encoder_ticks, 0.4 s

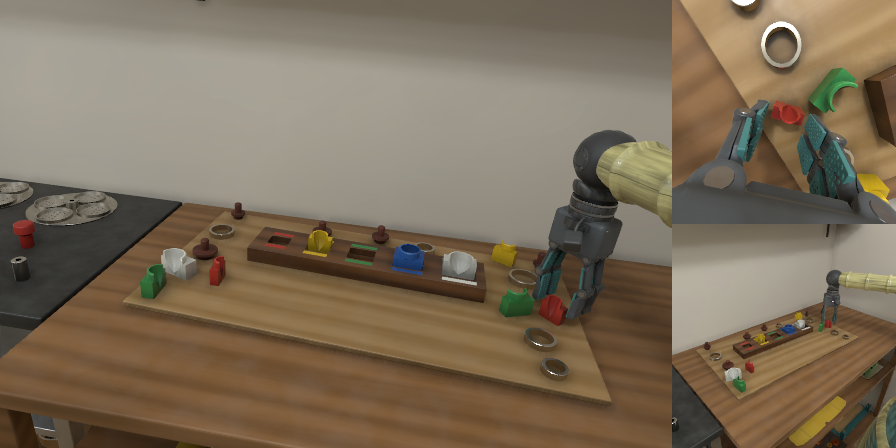R joints 140 61 37 86 -68 -85 60, 742 -592 51, 0 0 -100, 73 69 0, 50. Torso joints 413. Base. Camera 15 -314 461, 90 13 -42, 18 -98 7
3638,2746,2474,3023,1275,1076,2726,50,413,0,0,2048

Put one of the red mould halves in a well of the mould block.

3636,2745,2470,3026,1271,1080,2728,31,413,0,0,2048
